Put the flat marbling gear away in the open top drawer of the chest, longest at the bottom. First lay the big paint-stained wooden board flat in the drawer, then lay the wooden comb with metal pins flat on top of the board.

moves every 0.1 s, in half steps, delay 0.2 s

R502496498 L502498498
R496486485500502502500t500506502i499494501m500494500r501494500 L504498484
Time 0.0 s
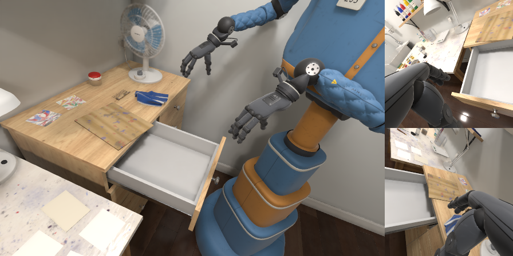C539 R520588457500600500409500458096t517487622i529606624m506607625r482607621e604518508 L559588365500600500591500542096t517513622i529394623m506393625r482393621e647548331

R485472465501506506500t500511502i499489501m500488500r501488500 L510498461
R476456446500508510500t500511501i499489501m500488500r501488500 L514498435
R468444430500510512500t500512500i499488500m500488500r501489500 L517498416
R463438423500512514500t500510500i499488500m500488500r501488500 L518498408
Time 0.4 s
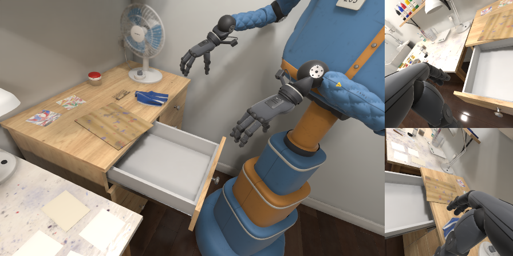C539 R517583450496600500408496462083t517497624i528596625m506597625r483596621e604523503 L561588358500600500591500542096t517513622i529394624m506393625r482393621e650548326

R464438421500514514500t500511500i499489500m500488500r501488500 L519498406e530488428
R463438423500514514500t500513500i499489500m500488500r501488500 L518498408
R463438423500512514500t500512500i499488500m500488500r501488500 L518498410
R463438423500512516500t500510500i499488500m500488500r501488500 L518498426
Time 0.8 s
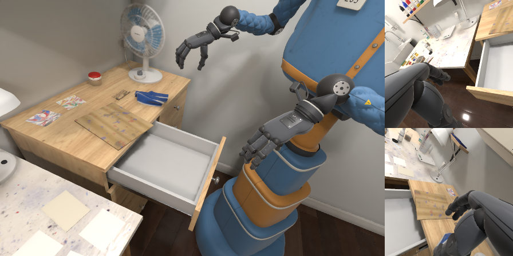C539 R508570433486599501405487471057t517510624i527582625m506583625r484582621e598535489 L564588337500600500591500542096t517513622i529394623m506393625r482393621e657546311

R463438423498512516500t500509500i499493500m500489500r501493500 L513498445
R465438426498512514500t500508500i499494500m500495500r500494500 L509498467
R465440428500512514500t500502499i500497499
R471448437500512512500t501513497i499490498m500496499
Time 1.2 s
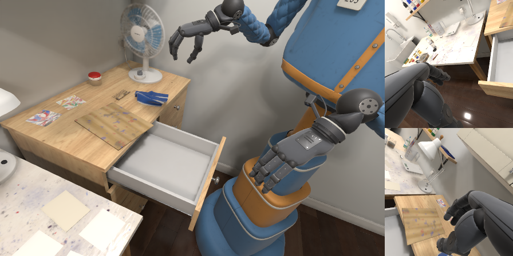C539 R500558419476597502405477479034t517520624i526571625m506570625r485572621e590541476 L567588325500600500591500542096t517513622i529394623m506393625r482393621e661543304

R479460452499508508500t500502500i500499500m500499500
R488476472499504506500t500507499i500497500m500497499
Rt499496501i500504501m500501500
R502496500
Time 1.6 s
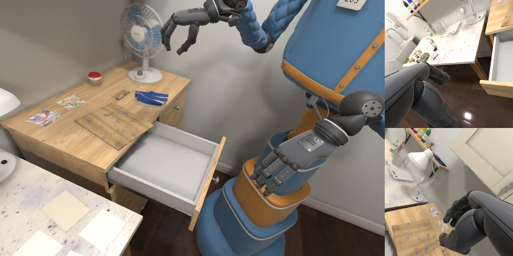C539 R493548406469595504406470487023t517528623i525566624m506568624r485569621e580545458 L567588324500600500591500542096t517513622i529394623m506393625r482393621e662542303

hold
hold
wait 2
R504498503 L502496500
hold
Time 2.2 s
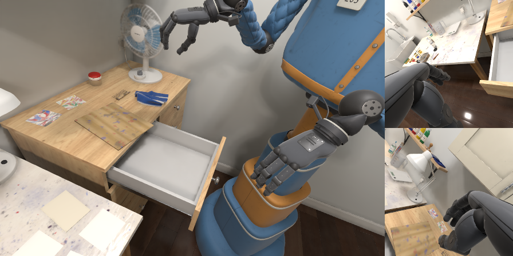C539 R493548406469595504406469487027t517525623i525568625m506568624r485569621e580545458 L567588325500600500591500542096t517513622i529394623m506393625r482393621e662543303

hold
hold
R502500500 L502500500
R502506500e501512492 L502508500e503512507
R502516500e506524487 L502518500e506526515
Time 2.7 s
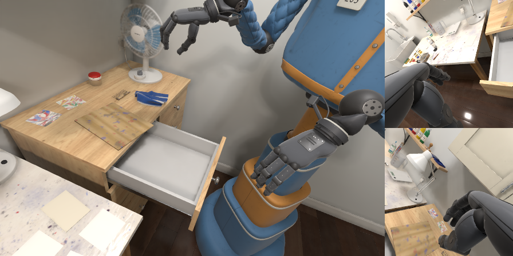C539 R493548406469595504406469487027t517525623i525568625m506568624r485569621e581545458 L567588325500600500591500542096t517513622i529394623m506393625r482393621e662542303

R504526501e506534485 L504526501e507536519
R504532501e506540487 L502532500e507542519
R502540500e508544487 L502542502e505546519
R502548500e512546488 L502550500e507546519
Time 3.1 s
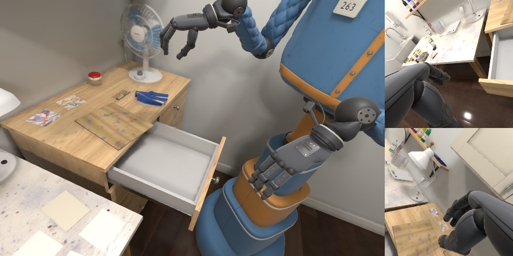C539 R493553406469595504406469487027t517525623i525568625m506568624r485569621e582549456 L567593325500600500591500542096t517513622i529394623m506393625r482393621e663547305

R502550500e512544490 L502550500e507546517
R502544502e507544491 L502542500e504544515
R502538502e503542492 L502538500e502544510
R502538500e501542492 L502538500e502544510
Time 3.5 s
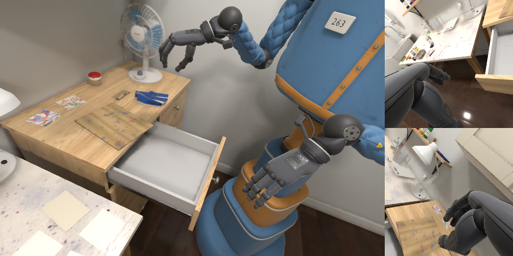C539 R493565406469595504406469487027t517525623i525568625m506568624r485569621e585562453 L567605325500600500591500542096t517513622i529394623m506393625r482393621e664560310

R502540500e503542492 L502540500e502544510
R502538500e501542492 L502538500e503542509
R502534500e499542492 L502536500e501542508
R502536500e501542492 L502538502e501542508
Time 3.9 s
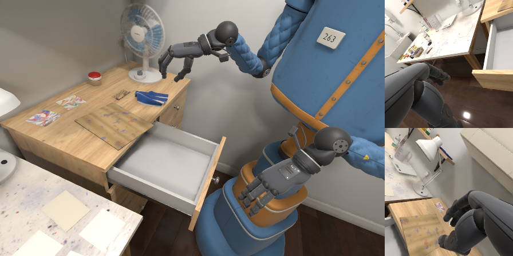C539 R493575406469595504406469487027t517525623i525568625m506568624r485569621e586571452 L567614325500600500591500542096t517513622i529394623m506393625r482393621e665569312

R502538500e501542492 L502538502e501542508
R502540500e503542492 L502538500e502542510
R502538500e501542492 L502538500e502542510
R504538501e501542494 L502538500e501542508
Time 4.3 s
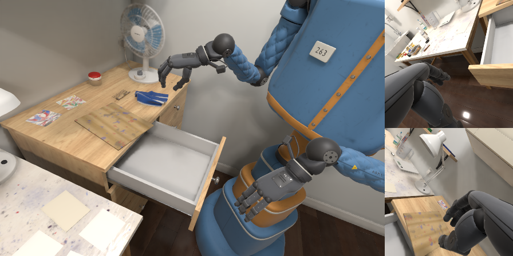C539 R493583406469595504406469487027t517525623i525568625m506568624r485569621e586580450 L567623325500600500591500542096t517513622i529394623m506393625r482393621e666578314

R502540502e501542494 L502540500e501542508
R502540502e503542492 L502540500e500542510
R502536500e499542492 L502536500e500542510
R502538500e501542492 L502538500e500542510
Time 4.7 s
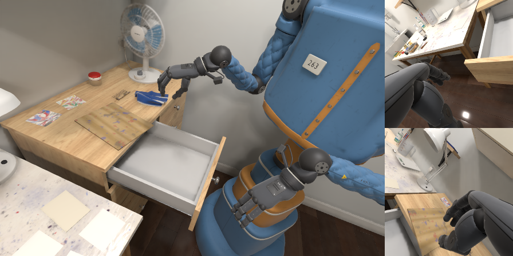C539 R493593406469595504406469487027t517525623i525568625m506568624r485569621e587590449 L567632325500600500591500542096t517513622i529394623m506393625r482393621e666588316

R502540500e502542490 L502542500e500542510
R502538500e502542490 L502540500e500542510
R502538500e502542490 L502538500e500542512
R502538500e502542490 L502538500e500542514
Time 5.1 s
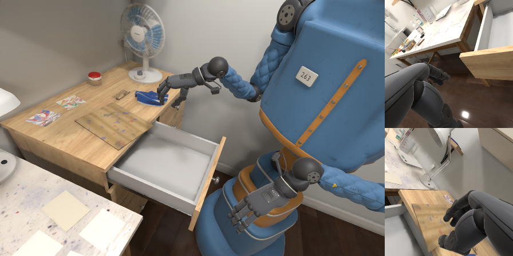C539 R493601406469595504406469487027t517525623i525568625m506568624r485569621e588597448 L567640325500600500591500542096t517513622i529394623m506393625r482393621e666595318

R504538501e502542490 L500536500e500542514
R502532502e500542488 L500530502e500542514
R502522502e496540485 L502524500e500538514
R502512500e498526486 L502514500e501526516
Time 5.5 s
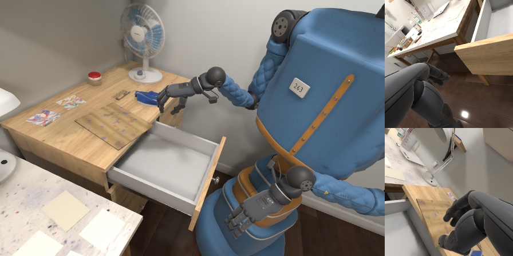C539 R493609406469595504406470487027t517525623i525568625m506568624r485569621e588606446 L567649325500600500591500542096t517513622i529394623m506393625r482393621e667604321

Re502510488 Le500510516
hold
hold
L502502500
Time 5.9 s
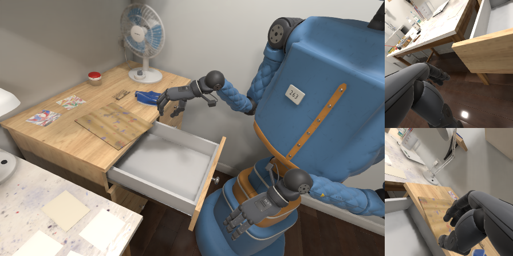C539 R493612406469595503406469487027t517525623i525568625m506568624r485569621e589612443 L567651325500600500591500542096t517513622i529394623m506393625r482393621e667610324

hold
hold
R500508502501506508500e508500513
R496522501501510518500e520500529
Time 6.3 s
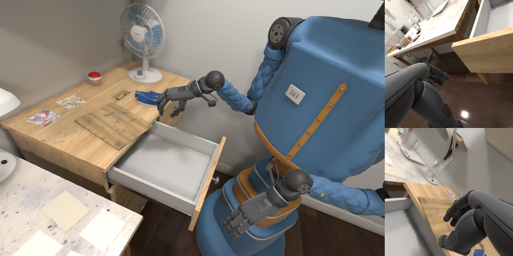C539 R493612406469595504406469487027t517525623i525568625m506568624r485569621e589612443 L567652325500600500591500542096t517513622i529394623m506393625r482393621e667609324

R494534501500514526500e525498536
R492540501499518530500e523498534
R492542501501520533500e516496527
R492542501501518533500e507498519
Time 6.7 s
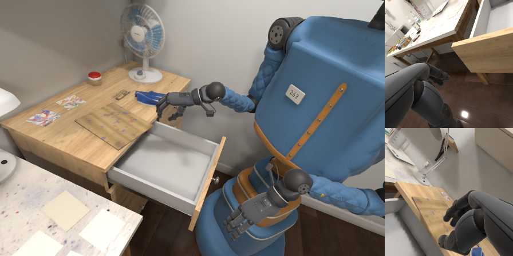C539 R491618406453588508412453496027t517525623i525568625m506569624r485569621e593612450 L567652325500600500591500542096t517513622i529394623m506393625r482393621e667609324

R490542500501518535500e494498513
R490544500501520535500e478498509
R488542498501518535500e463498504
R488542500501518535500e450498498
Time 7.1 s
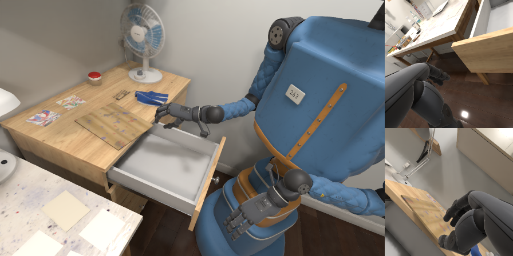C539 R488627407437576516424435506027t517525623i525568625m506569624r485569621e594612453 L567652325500600500591500542096t517513622i529394623m506393625r482393621e667609324

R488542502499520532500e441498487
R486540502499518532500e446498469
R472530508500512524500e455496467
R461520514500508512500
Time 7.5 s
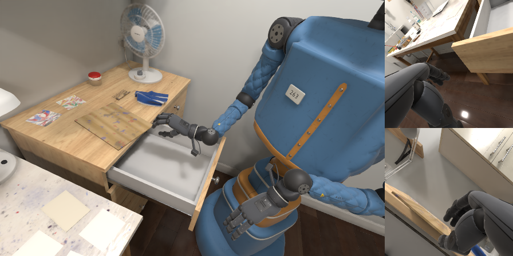C539 R485636407422557526445418515027t517525623i525568625m506569624r485569621e584611453 L567652325500600500591500542096t517513622i529394623m506393625r482393621e667609324

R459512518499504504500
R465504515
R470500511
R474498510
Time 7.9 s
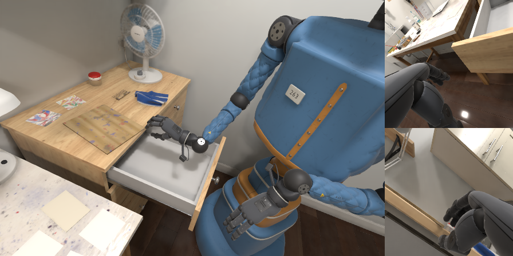C539 R477640410419550531453413517027t517525623i525568625m506569624r485569621e575610447 L567652325500600500591500542096t517513622i529394623m506393625r482393621e667609324

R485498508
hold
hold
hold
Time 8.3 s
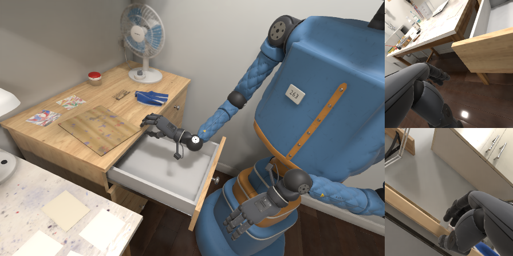C539 R472640411419550530453413517027t517525623i525568625m506569624r485569621e572609447 L567652325500600500591500542096t517513622i529394623m506393625r482393621e667609324

hold
R519488495t500498500i500503500m500503500r500502500
R536474487499500496500t500492500i501508500m500508500r499508500
R530454489494500487500t500488500i501512500m500512500r499511500
R510436498491500478500r499510500
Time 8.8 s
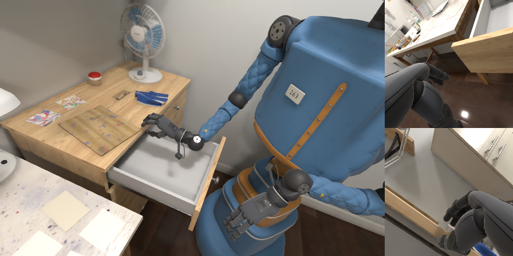C539 R475638410420552530452414518032t517523623i526571625m506571624r485571621e575610448 L567652325500600500591500542096t517513622i529394623m506393625r482393621e667609324

R487432506492496474500
R466440511492488472500
R445450516496480475500e460486534
R428460521497476479500e443478544
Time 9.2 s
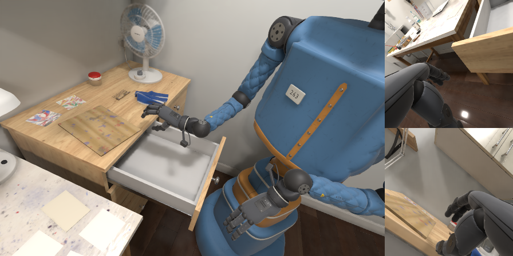C539 R473626410430568523436426521051t516513623i527581625m506581624r484581621e577610452 L567652325500600500591500542096t517513622i529394623m506393625r482393621e667609324

R419468524497474481500e434470544
R419470524495474481500e430464546
R422472522495474481500
R426474521497474481500
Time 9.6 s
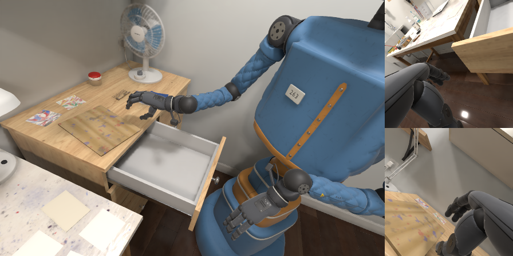C539 R459620414437577511424436510052t516513623i527581625m506581624r484581621e567606459 L567652325500600500591500542096t517513622i529394623m506393625r482393621e667609324

R443476517498480486500
R462482512497486491500
R483490507
R495494503498498498500
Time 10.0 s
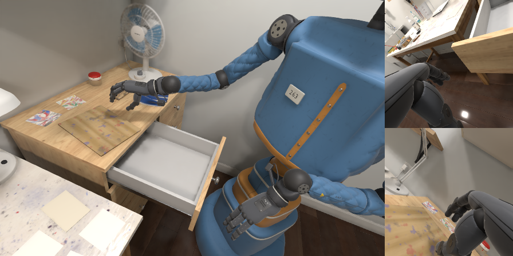C539 R443615418446584499416446497052t516513623i527581625m506581624r484581621e551595469 L567652325500600500591500542096t517513622i529394623m506393625r482393621e667609324

hold
hold
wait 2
R505496497
hold
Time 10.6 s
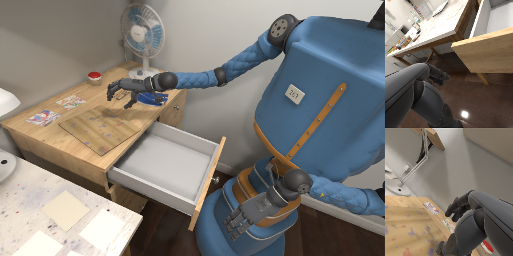C539 R443614418447585498415447497052t516513623i527581625m506581624r484581621e550594469 L567652325500600500591500542096t517513622i529394623m506393625r482393621e667609324

hold
hold
Rt514484500m500509500r499509500
Rt514482500
Rt514477498
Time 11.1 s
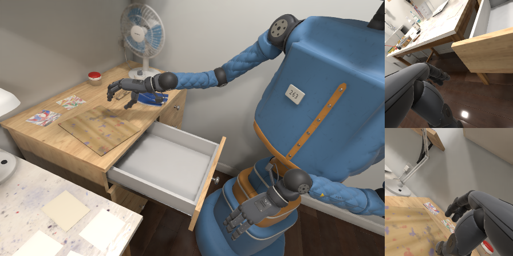C539 R443614418447585498415447497052t517512623i527581625m506581624r484581621e550594469 L567652325500600500591500542096t517513622i529394623m506393625r482393621e667609324

Rt515479494
Rt515481492
Rt515483490
Rt515489490
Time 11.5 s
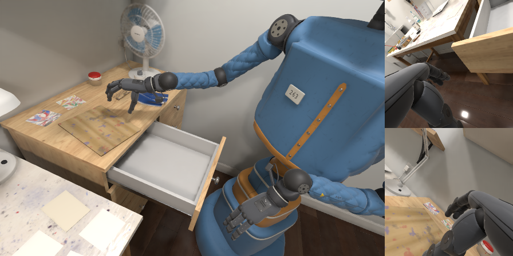C539 R443614418447585498415447497080t533489622i527581625m506590624r484590621e550594469 L567652325500600500591500542096t517513622i529394623m506393625r482393621e667609324

Rt515494492
Rt516498493
Rt516500493
Rt515501493
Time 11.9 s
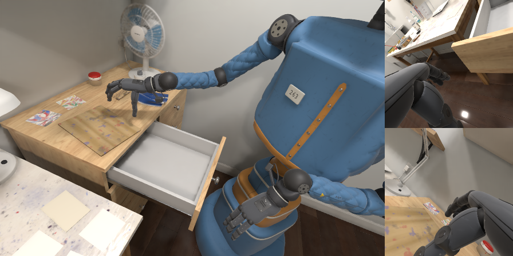C539 R443614418447585498415447497096t555472610i527581625m506590624r484590621e550594469 L567652325500600500591500542096t517513622i529394623m506393625r482393621e667609324

Rt515502492
Rt515503492
Rt514503491 L502502500e500504510
R502494500t514503490e493506503 L502510500e501512522
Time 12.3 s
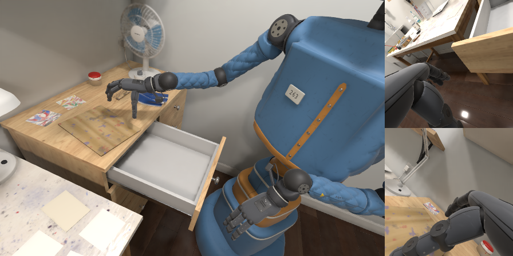C539 R443614418447585498415447497095t575474601i527581625m506590624r484590621e550594469 L567652325500600500591500542096t517513622i529394623m506393625r482393621e667609324

Rt513502489e491514505 L502518500e500520526
Rt512503489e489520506 L502526498e500526524
R502494498t512503488e487524506 L502530498e499530522
Rt511503487e485528506 L502534500e499534522
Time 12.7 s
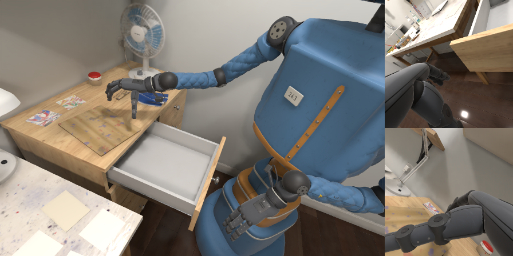C539 R443614418447585498415447497090t590478591i527581625m506590624r484590621e549596470 L567654325500600500591500542096t517513622i529394623m506393625r482393621e667612328

Rt510504487e485528508 L502534500e499536522
Rt509502486e485528506 L502534498e499536520
Rt509504486e485526504 L502532500e497532520
R502496498t509506486e485524504 L502530500e497528518
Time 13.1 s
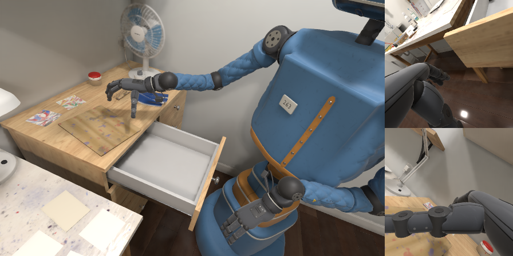C539 R443614418447585498415447497084t606485575i527581625m506590624r484590621e546603472 L567663325500600500591500542096t517513622i529394623m506393625r482393621e668621334

R502498500t508506486e488520502 L502524498e497524518
Rt507506486e492516501 L502516498e497516518
R502498500t506505485 L502508500e495508517
R502496498t505504484 Le496502514
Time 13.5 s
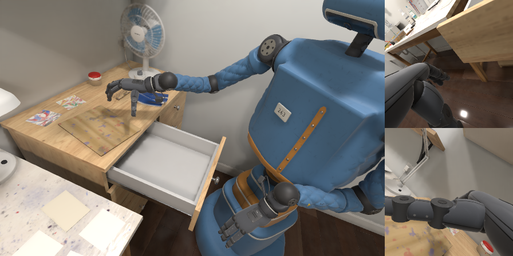C539 R443615418447585498415447497075t617494559i527581625m506590624r484590621e543608473 L567670325500600500591500542096t517513622i529394623m506393625r482393621e668626338

Rt504502483
Rt503501483
hold
hold
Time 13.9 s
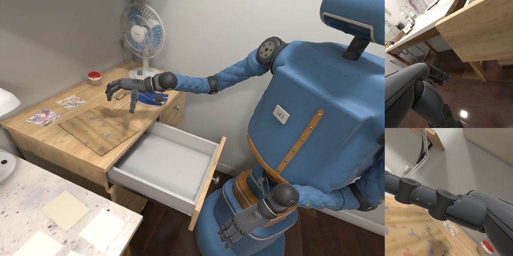C539 R443614418447585498415447497063t624506544i527581625m506590624r484590621e543608473 L567670325500600500591500542096t517513622i529394623m506393625r482393621e667626340

R478512509
R451526519
R429538525
R418544530
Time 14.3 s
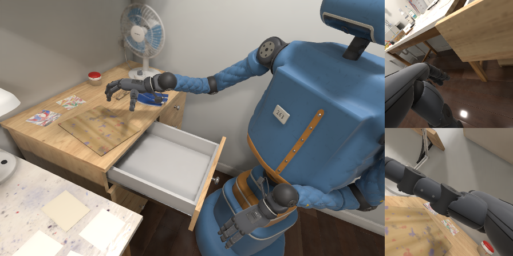C539 R439616419447585498415447497061t625508535i527581625m506590624r484590621e542608472 L567670325500600500591500542096t517513622i529394623m506393625r482393621e667626340

R414546531500500502500
R414546529
R422546520
R429544511
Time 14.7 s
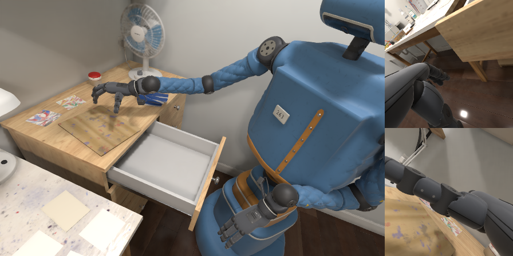C539 R421627426447585498415447497062t625507535i527581625m506590624r484590621e534604464 L567670325500600500591500542096t517513622i529394623m506393625r482393621e667626340

R443538503
R458530499
R478516497
R494502497
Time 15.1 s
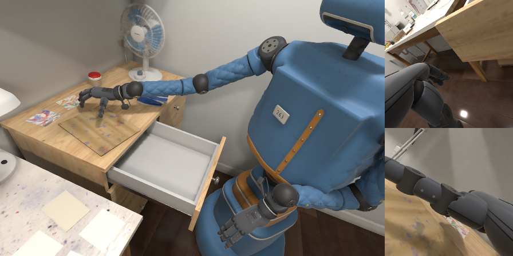C539 R406637428447585498415447497063t625506535i527581625m506590624r484590621e525598452 L567670325500600500591500542096t517513622i529394623m506393625r482393621e667626340

hold
hold
hold
R502506500
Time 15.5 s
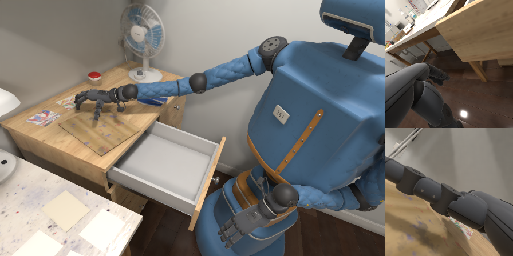C539 R404638428447585498415447497063t625506534i527581625m506590624r484590621e524597450 L567670325500600500591500542096t517513622i529394623m506393625r482393621e668626340

R504516501
R513514494
R522506487
R528500474
